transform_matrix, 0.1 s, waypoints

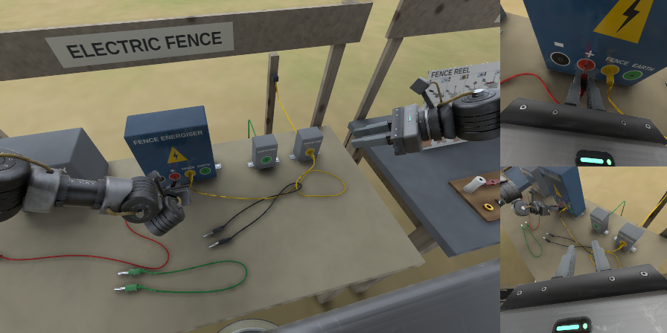R 457 -372 299, 51 64 -57, 79 -62 0, 30. L 609 113 58, 83 -1 -55, -2 -100 0, 12. Base. Camera 125 -19 680, 62 -16 -77, -25 -97 0
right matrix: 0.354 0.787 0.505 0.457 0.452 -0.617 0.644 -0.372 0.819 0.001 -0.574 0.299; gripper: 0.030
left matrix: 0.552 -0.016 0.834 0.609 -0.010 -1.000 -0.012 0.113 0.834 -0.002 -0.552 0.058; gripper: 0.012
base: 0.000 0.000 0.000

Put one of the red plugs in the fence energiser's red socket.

right matrix: 0.356 0.783 0.510 0.458 0.447 -0.622 0.642 -0.372 0.820 -0.001 -0.572 0.298
left matrix: 0.551 -0.015 0.834 0.612 -0.010 -1.000 -0.011 0.114 0.834 -0.003 -0.552 0.059; gripper: 0.000
